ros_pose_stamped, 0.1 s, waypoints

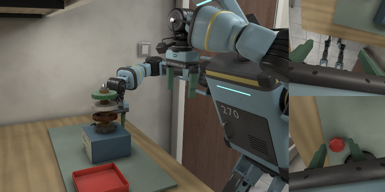R 475 -423 43, 0 0 -100, 99 11 0, 52. L 432 49 325, 0 0 -100, 0 -100 0, 110. Base. Camera 876 700 507, -43 -87 -25, -90 44 1
right_pose: {position: {x: 0.4749, y: -0.4229, z: 0.0434}, orientation: {x: 0.665, y: 0.747, z: 0.000, w: 0.003}}
right_gripper: {position: 0.0523}
left_pose: {position: {x: 0.4320, y: 0.0489, z: 0.3254}, orientation: {x: -1.000, y: 0.000, z: 0.000, w: 0.000}}
left_gripper: {position: 0.1100}
base: {forward: 0.0000, left: 0.0000, turn_left: 0.000}

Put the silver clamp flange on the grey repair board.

right_pose: {position: {x: 0.4749, y: -0.4229, z: 0.0934}, orientation: {x: 0.715, y: 0.698, z: 0.032, w: -0.031}}
right_gripper: {position: 0.0493}
left_pose: {position: {x: 0.4313, y: 0.0493, z: 0.3248}, orientation: {x: -1.000, y: 0.000, z: 0.000, w: 0.000}}
base: {forward: 0.0004, left: 0.0004, turn_left: 0.000}
